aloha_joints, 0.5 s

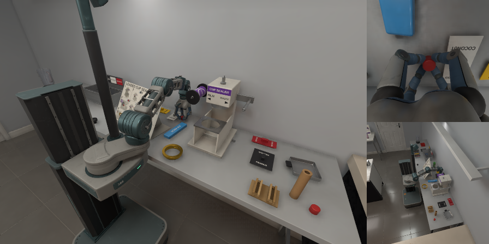R joints -62 -34 60 51 0 69 -39, 83 669 22, 0 0 -100, -70 71 0, 23, tips 0 -21 155, 25 0 157, 0 22 157, -18 0 156. Torso joints 592. Base. Camera 637 -287 647, -43 74 -52, 86 51 2
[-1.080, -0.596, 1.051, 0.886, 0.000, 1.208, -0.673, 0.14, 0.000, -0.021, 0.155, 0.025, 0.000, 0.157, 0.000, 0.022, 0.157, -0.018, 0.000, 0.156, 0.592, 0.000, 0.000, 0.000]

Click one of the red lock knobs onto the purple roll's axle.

[-0.932, -0.783, 0.871, 1.085, 0.000, 1.057, -0.652, 0.05, 0.000, 0.012, 0.133, -0.024, 0.000, 0.116, 0.000, -0.027, 0.114, 0.028, 0.000, 0.115, 0.592, 0.000, 0.000, 0.000]
